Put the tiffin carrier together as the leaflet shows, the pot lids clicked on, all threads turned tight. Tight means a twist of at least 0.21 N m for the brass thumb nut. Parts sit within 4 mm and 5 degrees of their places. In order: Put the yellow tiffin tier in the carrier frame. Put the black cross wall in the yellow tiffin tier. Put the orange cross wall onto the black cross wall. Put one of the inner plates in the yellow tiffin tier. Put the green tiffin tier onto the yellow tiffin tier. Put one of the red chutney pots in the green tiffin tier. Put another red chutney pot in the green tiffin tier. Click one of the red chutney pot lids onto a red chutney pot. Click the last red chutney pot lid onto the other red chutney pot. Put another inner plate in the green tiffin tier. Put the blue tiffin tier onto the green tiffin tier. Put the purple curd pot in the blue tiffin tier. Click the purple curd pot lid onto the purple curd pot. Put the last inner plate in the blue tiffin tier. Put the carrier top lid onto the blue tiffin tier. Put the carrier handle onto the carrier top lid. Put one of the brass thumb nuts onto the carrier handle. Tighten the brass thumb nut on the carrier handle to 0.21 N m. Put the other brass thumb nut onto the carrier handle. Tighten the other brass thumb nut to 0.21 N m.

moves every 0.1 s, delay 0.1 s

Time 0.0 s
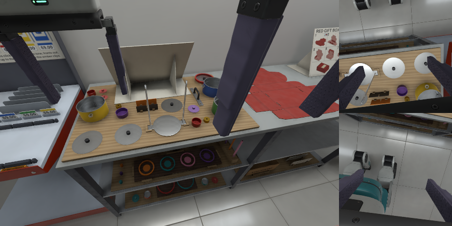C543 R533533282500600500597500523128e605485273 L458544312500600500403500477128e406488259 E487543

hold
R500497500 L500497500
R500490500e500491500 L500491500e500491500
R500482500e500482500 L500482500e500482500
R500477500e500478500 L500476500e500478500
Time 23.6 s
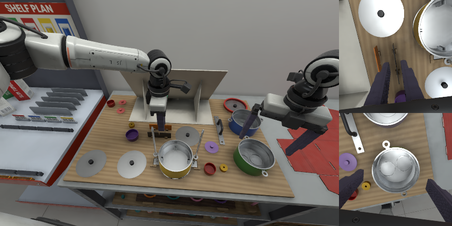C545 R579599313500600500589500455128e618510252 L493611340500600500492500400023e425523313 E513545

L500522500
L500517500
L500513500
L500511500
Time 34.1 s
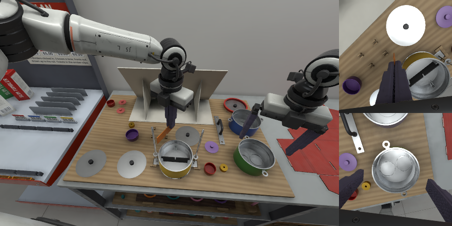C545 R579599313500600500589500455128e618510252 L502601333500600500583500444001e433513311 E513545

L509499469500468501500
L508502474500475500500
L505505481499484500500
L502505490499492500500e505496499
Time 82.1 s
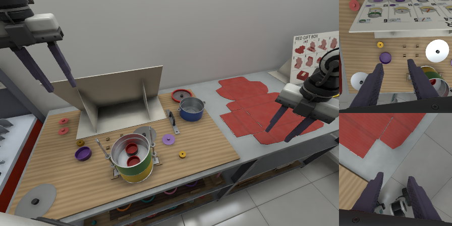C545 R595600322500600500570500429049e622525253 L418559338502600499591499542050e378514278 E513545

L452496526501496501500
L452498527501496501500
L452503527501497501500
L453509526500497502500
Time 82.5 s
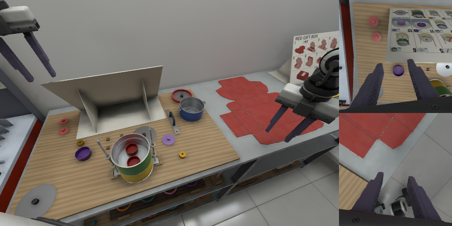C545 R595600322500600500570500429049e622525253 L397558349502600500588499547050e379514280 E513545

L455518525500497502500
L459528524501497502500
L467538519
L475546515501498501500
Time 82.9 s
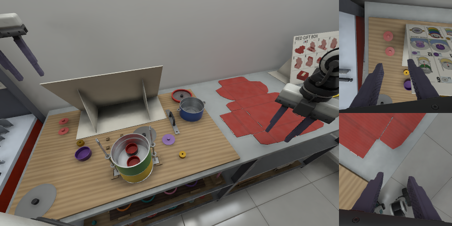C545 R595600322500600500570500429049e622525253 L377565359501600499586499551050e384515288 E513545

L483551511501498501500
L490553507501498501500e497517502
L495554504
L498554501
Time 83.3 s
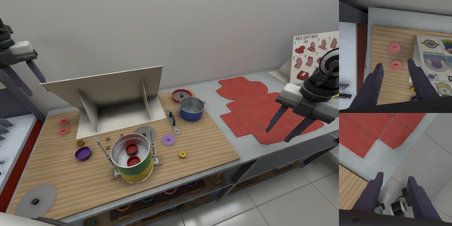C545 R595600322500600500570500429049e622525252 L370586364501600499585500553050e385523291 E513545

L500554501
L501551501
L500541500
L500529500
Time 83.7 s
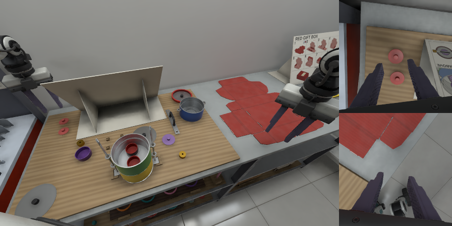C545 R595600322500600500570500429049e622525253 L369610364500600499584500554050e385532292 E513545

L500515500
hold
hold
hold
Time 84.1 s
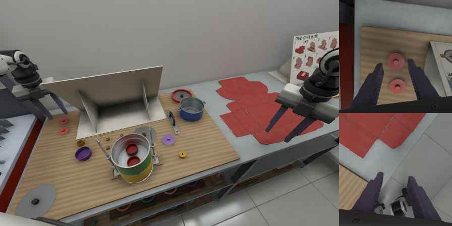C545 R595600322500600500570500429049e622525253 L369618364500600500584500554050e385535292 E513545

hold
L501507500500500500493
L501514500
L501517500
L501515500
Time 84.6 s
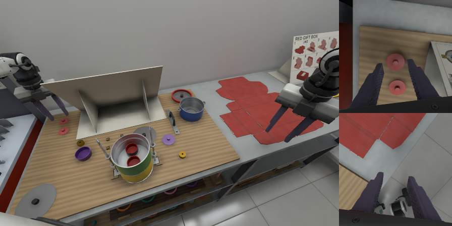C545 R595600322500600500570500429049e622525253 L369621364500600500584500554050e386536293 E513545

L500512499500499500493
L500510500500499500493
L500506500500500500493
L500502500
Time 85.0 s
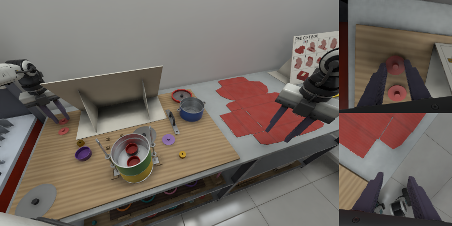C545 R595600322500600500570500429049e622525253 L370626364500600500584500554036e387539294 E513545

hold
hold
L500500500500500500468
hold
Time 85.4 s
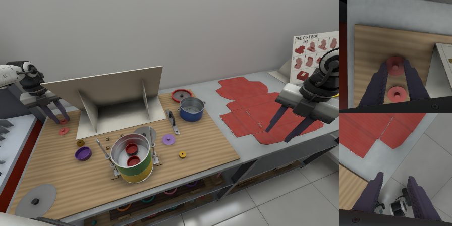C545 R595600322500600500570500429049e622525253 L370627364500600500584500554022e387539294 E513545

hold
hold
L500495500
L500486500
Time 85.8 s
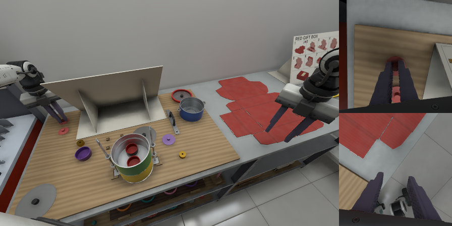C545 R595600322500600500570500429049e622525253 L370627364500600500584500554012e387539294 E513545

L500473500
L500460500
L500451500
L500446500e499477497
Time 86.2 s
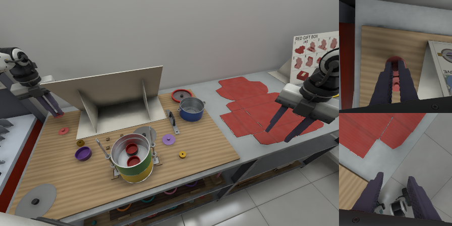C545 R595600322500600500570500429049e622525253 L370613364500600500584500554012e384534292 E513545

L500445499
L501444499
L502445499500501501500
L506446497
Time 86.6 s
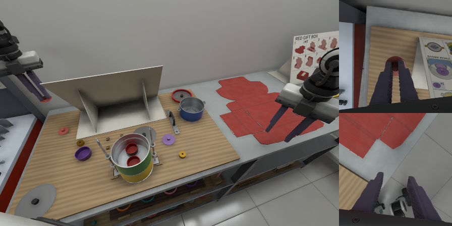C545 R595600322500600500570500429049e622525253 L370588364500600500584499554012e384525290 E513545

L512448493499502500500
L518450489499502500500
L526456484499502500500
L534464479499503500500
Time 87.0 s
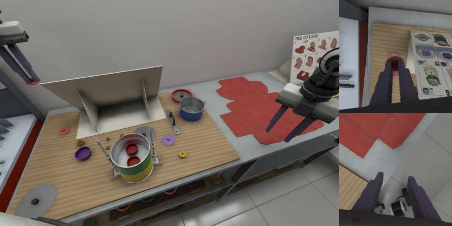C545 R595600322500600500570500429049e622525253 L376566360500600500586500552012e385516288 E513545

L540473475499503499500e489492482
L543482472500502499500e488496483
L546491471499503499500e490501486
L548497471499503499500e492503490
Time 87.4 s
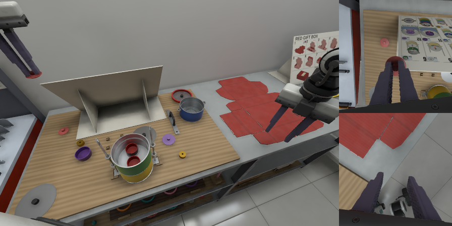C545 R595600322500600500570500429049e622525253 L393555349499600501588500548012e380513280 E513545

L549501471499503499500e494502492
L549502470499503498500e496501494
L549503470499503498500
L549503470499503499500
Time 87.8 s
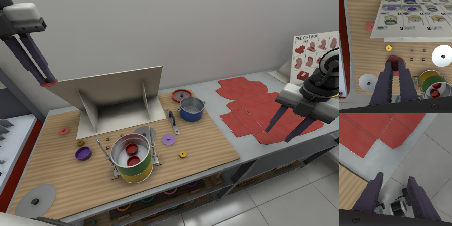C545 R595600322500600500570500429049e622525253 L414555337499600501590500544012e377514277 E513545

L549503470498503499500
L549503470498503499500
L549504470499503499500e509488507
L549505470499503498500e512485508
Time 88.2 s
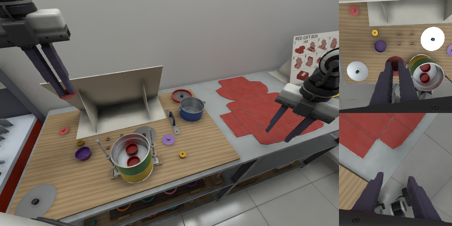C545 R595600322500600500570500429049e622525253 L434556324499600500592501540012e379512278 E513545

L549508471499503498500e515485510
L548514471499503498500e518486513
L545521473499503499500
L542529475499503499500
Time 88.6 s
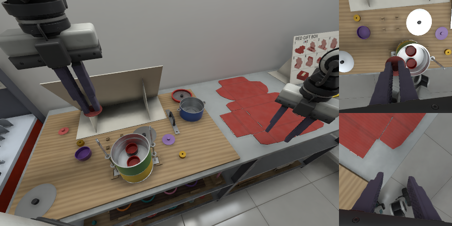C545 R595600322500600500570500429049e622525253 L454560311499600501593501536012e385505282 E513545

L536538478
L529545482499502498500
L521551487499502498500e515507517
L514554491499502499500
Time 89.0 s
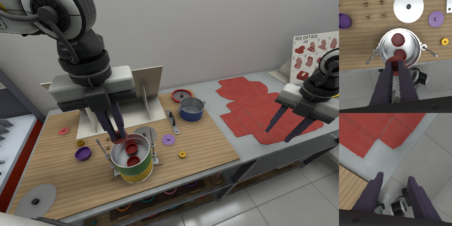C545 R595600322500600500570500429049e622525253 L468577303499600501595500532012e394503290 E513545

L509548494499502499500
L504537497
L501523499
L501510499
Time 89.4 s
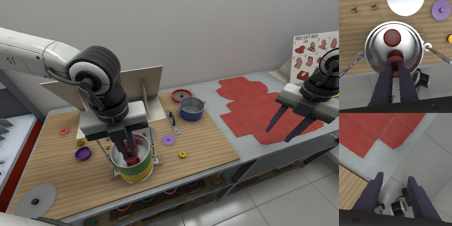C545 R595600322500600500570500429049e622525253 L471595301500600499595500530012e399508297 E513545

hold
L500500500
hold
L499503501
L499509502
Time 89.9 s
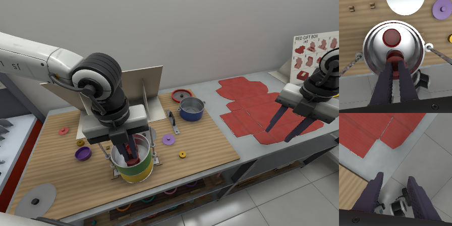C545 R595600322500600500570500429049e622525253 L471597301500600500595500530012e399509298 E513545

L499514502
L500515501
L500513500
L500510500
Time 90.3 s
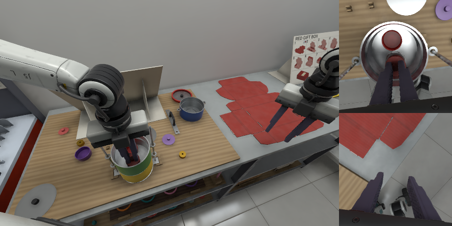C545 R595600322500600500570500429049e622525253 L471603301500600499595500530012e399512299 E513545

L500508499
L500507500e502500501
L500509500
L500512500
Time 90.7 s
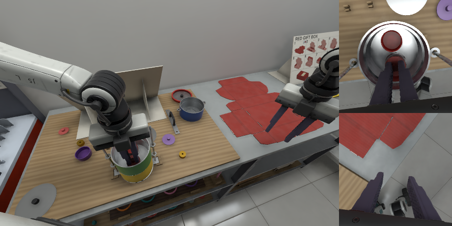C545 R595599322500600500570500429049e622525253 L471605302500600500595500530012e400512300 E513545

L499514500
L499516500
L499517500
hold
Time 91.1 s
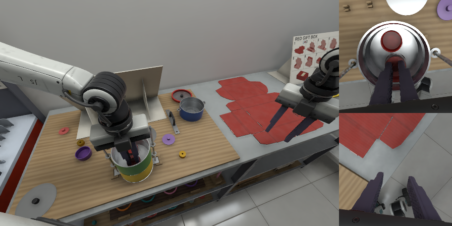C545 R595599322500600500570500429049e622525253 L471605302500600501595500530012e400513301 E513545

hold
L500501502500500500500
hold
L500502501
hold
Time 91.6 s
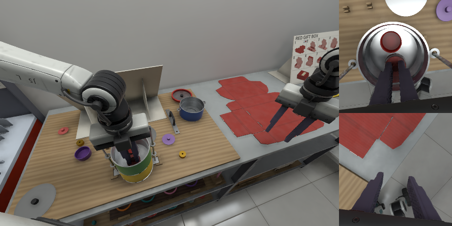C545 R595599322500600500570500429049e622525252 L471605302500600501595500530012e400512300 E513545

hold
L499498499499500500500
L499494498498500500500
L499492498
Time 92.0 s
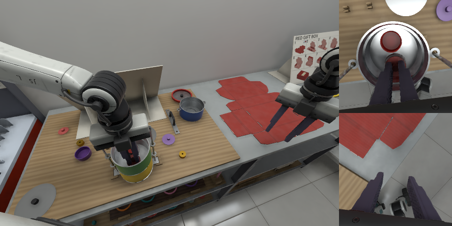C545 R595599322500600500570500429049e622525253 L471605302500600500595500530012e400512300 E513545

L499492499
L500495499
hold
hold
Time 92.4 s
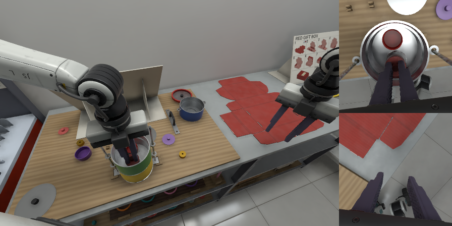C545 R595599322500600500570500429049e622525253 L471602301500600499595500530012e399511299 E513545

hold
L500503501
L501506501
L501508500
L500507499
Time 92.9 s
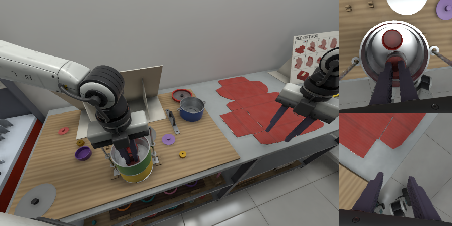C545 R595599322500600500570500429049e622525253 L471603301500600499595500530012e400512300 E513545

L500504499
hold
L500501500
hold
L500500500500500500514
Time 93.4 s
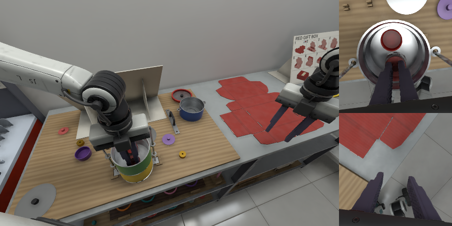C545 R595599322500600500570500429049e622525253 L471605301500600499595500530012e400513300 E513545

hold
hold
hold
L500499500
L499489500500499500500
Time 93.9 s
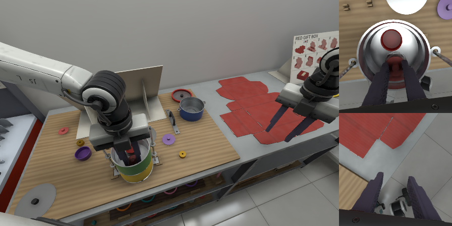C545 R595599322500600500570500429049e622525253 L471605301500600499595500530026e400513300 E513545

L499477501500497500500
L497463502500493500500e492484488
L493454504500489500500e488480482
L486450507500487500500
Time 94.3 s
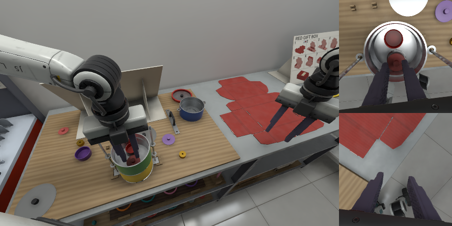C545 R595600322500600500570500429049e622525253 L470593302500600500593500537026e396507294 E513545

L480452510499485501500
L472458515499483501500
L465465519500481501500
L459473521500480500500
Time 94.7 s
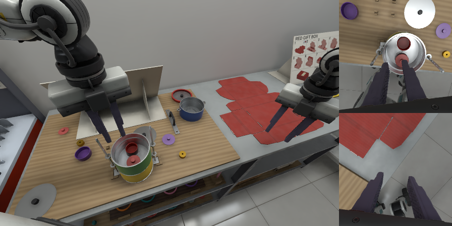C545 R595600322500600500570500429049e622525253 L460573307501600499581500558026e386506285 E513545

L455479522500479501500
L453486524500478501500
L452490525500478501500e484512483
L451493526500477502500
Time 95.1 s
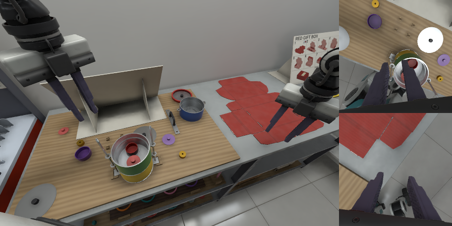C545 R595599322500600500570500429049e622525253 L443565315501600499562500578026e379511278 E513545

L451493526500477502500
L450493526501477501500
L450493526501477501500
L450494525500478502500
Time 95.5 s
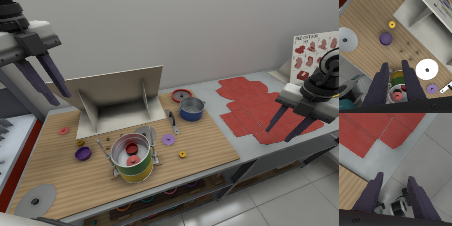C545 R595599322500600500570500429049e622525252 L419561328502600499528500596026e373517272 E513545

L451494526500479502500e500498499
L451493526501480502500e502495501
L450493526501481502500e504494505
L450494526500482502500e507493509
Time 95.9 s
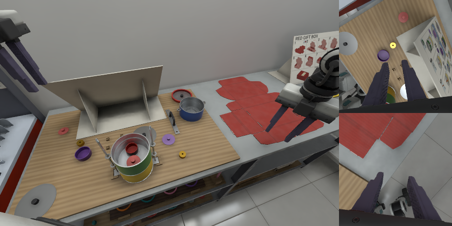C545 R595599322500600500570500429049e622525253 L398557338501600499497501600026e374516273 E513545

L452498525500483502500e509492511
R500501500 L459515521501486502500
L469533517501488502500
L482547510500492502500
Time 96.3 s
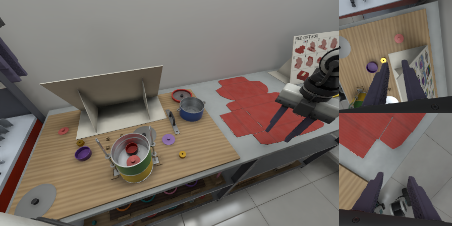C545 R595600322500600500570500429049e622525253 L380560347501600499474501597026e376516276 E513545

L493553504
L499555501
L500555500501500500500
L500555500
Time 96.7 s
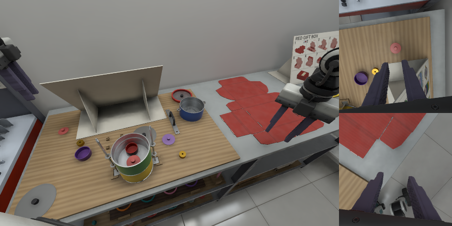C545 R595600322500600500570500429049e622525253 L377580349500600499469501595026e374522275 E513545

L500554500
L500553500
L500551500
L500542500
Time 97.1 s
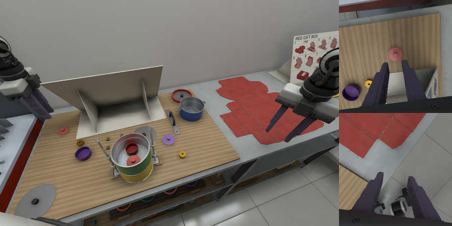C545 R595600322500600500570500429049e622525253 L377604349500600499469501595026e373528275 E513545

L500529500
L500515500
hold
hold
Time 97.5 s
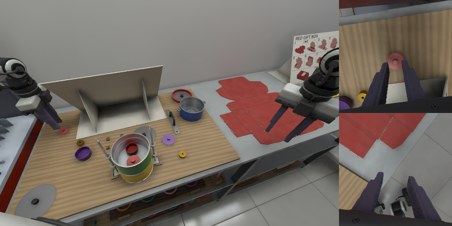C545 R595600322500600500570500429049e622525253 L377618349500600499469501595026e373531277 E513545

hold
hold
L500507500500500500506e499507500
L501514499
L500517498
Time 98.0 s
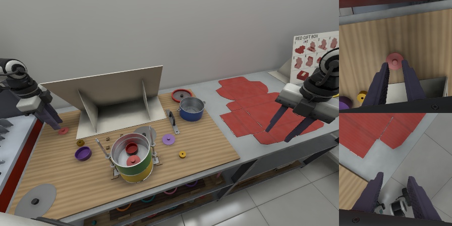C545 R595600322500600500570500429049e622525253 L377619349500600500469500595026e373532277 E513545

L501514500
L500512500
L500510500
L499506500
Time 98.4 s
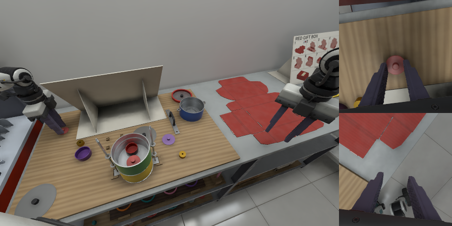C545 R595600322500600500570500429049e622525253 L377625349500600499469501595032e374534278 E513545

hold
hold
hold
L500500500500500500468
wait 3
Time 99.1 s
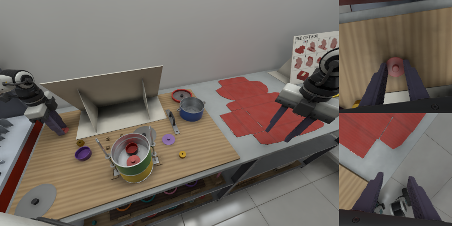C545 R595600322500600500570500429049e622525253 L377627349500600500469500595032e374534278 E513545

hold
hold
L501496500
L501487500
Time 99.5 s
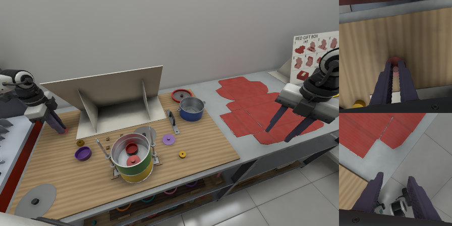C545 R595600322500600500570500429049e622525253 L377627349500600500469500595012e374534278 E513545

L500474500
L500462500
L500453500
L500448500
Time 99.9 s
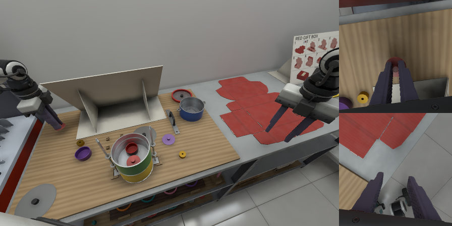C545 R595600322500600500570500429049e622525253 L377616349500600500469500595012e372533275 E513545

L500447500
L500447500
L500447500
L500447500
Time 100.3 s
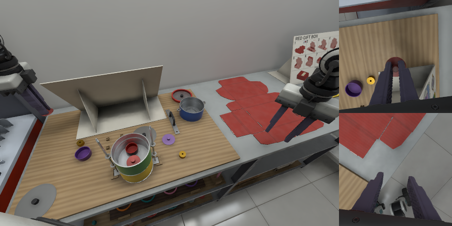C545 R595600322500600500570500429049e622525253 L377593349500600500469500595012e372529274 E513545

L500447501e507482507
L500447501e509479509
L506449498500503500500e508481507
L515454494500508501500
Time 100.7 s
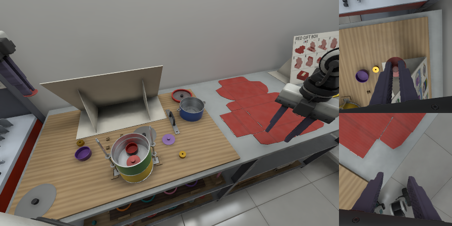C545 R595600322500600500570500429049e622525253 L377570349500600500469500595012e374522276 E513545

L528468490500513501500
L540489485499516500500
L547503481499518499500
L550509480499519499500
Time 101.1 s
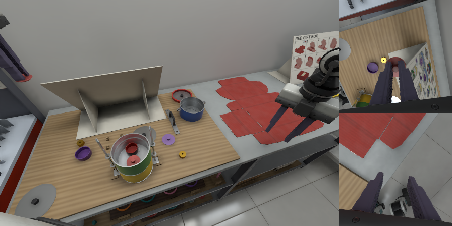C545 R595600322500600500570500429049e622525253 L391556344499600500490500599012e375519276 E513545

L551510480499521499500
L551510481499522499500e501498501
L550510481499523499500
L550510481499524499500
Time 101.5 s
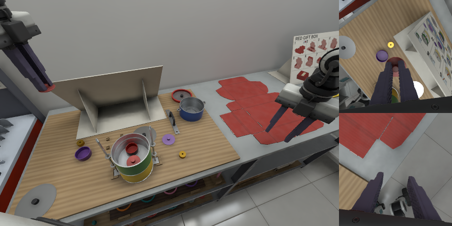C545 R595600322500600500570500429049e622525253 L410560336499600500517500598012e375519276 E513545

L551510481499525498500
L551510481499525498500
L551510481500525499500e512490513
L551511481500525499500
